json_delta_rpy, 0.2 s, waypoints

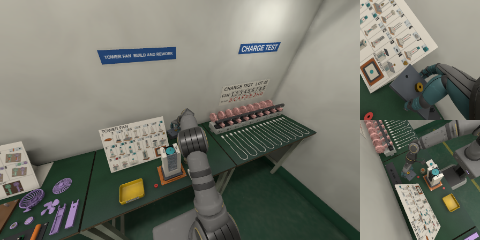R 628 -73 201, 0 0 -100, 96 27 0, 69, tips 12 1 105, 20 81 105, 5 83 106. Base. Camera 21 127 777, 75 -29 -60, -36 -93 0

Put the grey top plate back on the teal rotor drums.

{"arm": {"position": {"x": -45.5, "y": 38.3, "z": 33.6}, "rotation": {"roll": 0.1, "pitch": 0.5, "yaw": -6.5}, "grip": 0.67, "thumb": {"thumb_x": 1.3, "thumb_y": 21.3, "thumb_z": -0.9}, "index": {"index_x": -0.9, "index_y": -14.3, "index_z": 1.0}, "middle": {"middle_x": -0.5, "middle_y": -6.0, "middle_z": 0.5}}, "base": {"forward": 0.1, "left": 0.1, "turn_left": 0.0}}
